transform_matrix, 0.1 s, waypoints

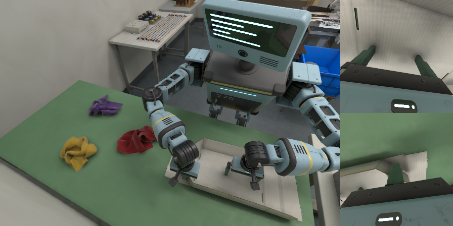R 596 -121 45, 0 0 -100, 7 -100 0, 0. L 491 106 15, 0 0 -100, 8 -100 0, 109. Base. Camera 855 -37 751, -61 -31 -73, -40 91 -5
right matrix: 0.998 0.068 0.003 0.596 0.068 -0.998 -0.002 -0.121 0.003 0.002 -1.000 0.045; gripper: 0.000
left matrix: 0.997 0.078 0.003 0.491 0.078 -0.997 0.000 0.106 0.003 0.000 -1.000 0.015; gripper: 0.109
base: 0.000 0.000 0.000

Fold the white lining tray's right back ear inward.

right matrix: 0.997 0.070 -0.024 0.568 0.069 -0.998 -0.012 -0.071 -0.025 0.010 -1.000 0.048
left matrix: 0.998 0.067 -0.005 0.492 0.067 -0.998 0.010 0.107 -0.004 -0.010 -1.000 0.006
